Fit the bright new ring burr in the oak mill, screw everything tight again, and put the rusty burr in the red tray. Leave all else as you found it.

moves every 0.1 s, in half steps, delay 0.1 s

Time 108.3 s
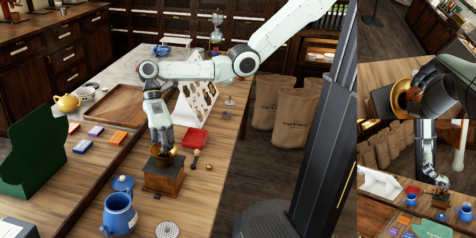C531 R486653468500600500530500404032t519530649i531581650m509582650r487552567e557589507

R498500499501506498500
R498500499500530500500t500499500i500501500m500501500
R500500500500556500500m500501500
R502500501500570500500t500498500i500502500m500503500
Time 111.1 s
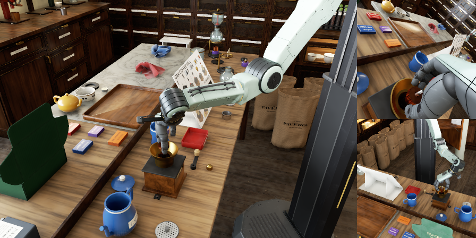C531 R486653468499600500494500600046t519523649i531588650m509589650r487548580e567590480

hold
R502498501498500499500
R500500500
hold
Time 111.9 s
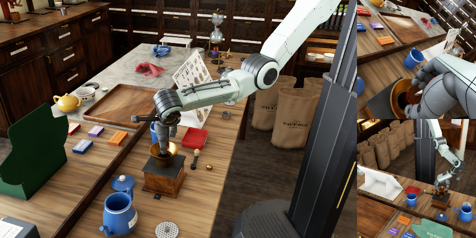C531 R486653468500600500497500600045t519524649i531588650m509588650r487548580e566588479

R500500500500498500500
Rt500505500i500495500m500495500
Rt500504500i500496500m500495500
Rt500499500i500496500m500494500
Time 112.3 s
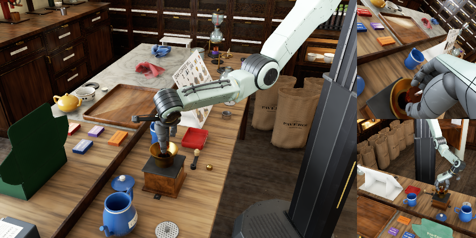C531 R486653468500600500496500600035t519528649i531582650m508582651r487548580e566589480

R502500501500498500500i500496500m500500499
Ri500495500
Ri500498500
R500500497500494500500t501507499m500495499r500500499
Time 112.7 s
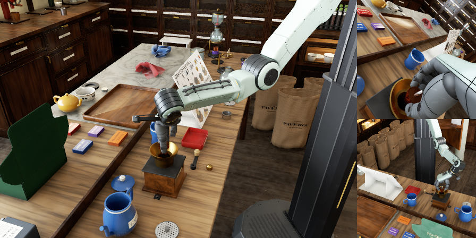C531 R486653468500600500495500600036t519526649i531580650m508582649r487548580e567589480

R500500497500470500500t501512498i499497499m500492499r500500496
R500500500500446500500t501508499i499497499m500494500
R502500501499432502500t500508499i499495499m500494499r500500496
R500500500499424502500t500510498m500494498r500500497
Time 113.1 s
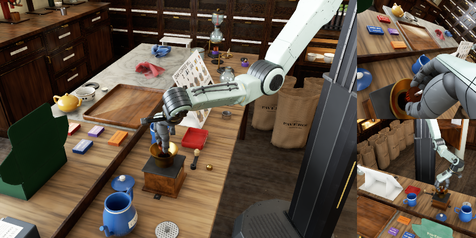C531 R486653468500600500462500592033t520528649i531581650m508580650r487549576e576598485

R500500500500420500500t499511498i499494499r500500497
R500500500500418500500t499513497i499494498m500493497r500500497
R500500500499422502500t499514497i499493498r500501497
R502500501499426502500t500515497m500492498r500501497
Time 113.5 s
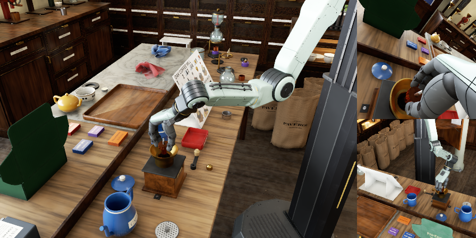C531 R486653468501600500416501554032t520529649i530580650m508580650r487549572e589608494

R502500501499428502500r500501497
R502500501499432502500r500501497
R502500501499434502500
R502500501499436502500
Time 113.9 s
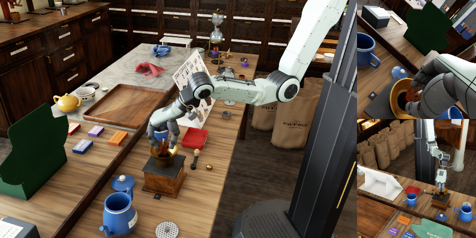C531 R486653468500600501400500505032t520529649i531580650m508580650r487550568e595612502

R499500502498438499500t499515496m500492497r500502499
R499500502498438499500
R500500503498438499500
R500500503497438500500
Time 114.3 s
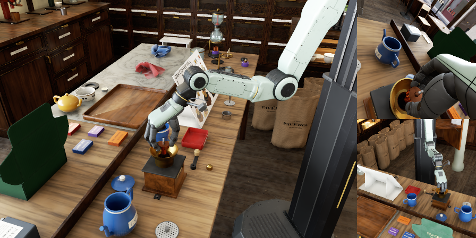C531 R486653468500600501409500459032t520529649i531580650m508580650r487552567e593612506

R499500502500436500500
R499500502500434500500
R499500502498432499500
R499500502498428499500
